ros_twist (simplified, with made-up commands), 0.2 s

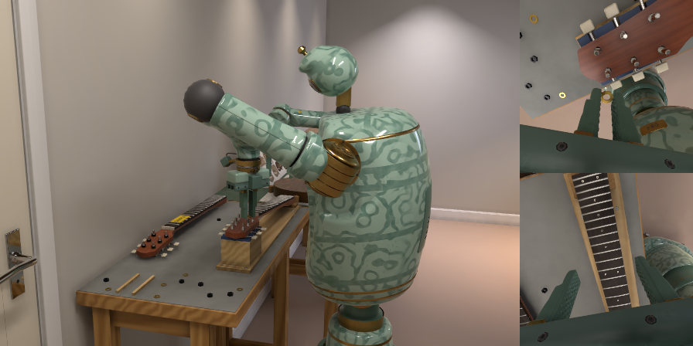R 339 -469 162, 0 0 -100, -100 1 0, 70. L 314 36 164, 0 0 -100, -65 -76 0, 15. Base. Camera -90 1447 606, 25 -94 -22, -97 -26 1

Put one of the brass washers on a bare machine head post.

right_twist: {linear: {x: 0.000, y: 0.000, z: 0.000}, angular: {x: 0.00, y: 0.00, z: 0.00}}
right_gripper: {position: 0.070}
left_twist: {linear: {x: 0.026, y: -0.244, z: 0.009}, angular: {x: 0.00, y: -0.01, z: 0.83}}
left_gripper: {position: 0.000}
cmd_vel: {linear: {x: 0.000, y: 0.000}, angular: {z: 0.00}}
